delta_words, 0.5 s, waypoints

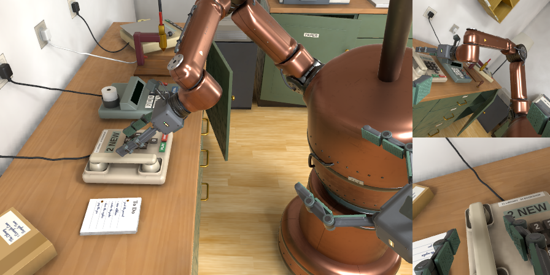R -219 568 694, -79 61 2, 2 -1 100, 73. L 210 370 402, -48 7 87, 77 -43 46, 138. Camera 1419, 0 63 78, 100 0 0

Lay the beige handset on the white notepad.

R left 27 down 64 near 7 tipnear 1 cw 1 tipleft 1 L right 0 tipaway 0
